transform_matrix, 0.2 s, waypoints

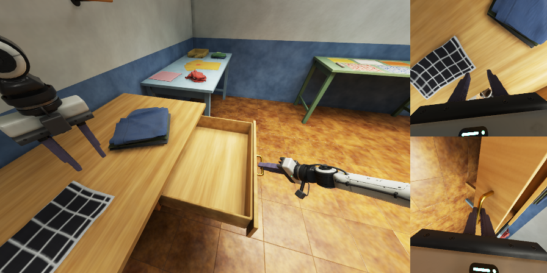R 567 -290 711, 62 49 -62, 17 68 71, 12. L 401 330 977, 0 0 -100, 77 -64 0, 51. Base. Head 0 42. Camera 154 0 1287, 74 0 -67, 0 -100 0
right matrix: -0.769 0.172 0.615 0.567 0.545 0.678 0.493 -0.290 -0.333 0.715 -0.615 0.711; gripper: 0.012
left matrix: 0.642 0.766 -0.003 0.401 0.766 -0.642 -0.004 0.330 -0.005 0.000 -1.000 0.977; gripper: 0.051
base: 0.000 0.000 0.000
head: -0.002 0.734

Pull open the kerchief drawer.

right matrix: -0.763 0.190 0.618 0.566 0.556 0.681 0.477 -0.296 -0.331 0.707 -0.625 0.710; gripper: 0.030
left matrix: 0.642 0.766 -0.003 0.401 0.766 -0.642 -0.004 0.330 -0.005 0.000 -1.000 0.978
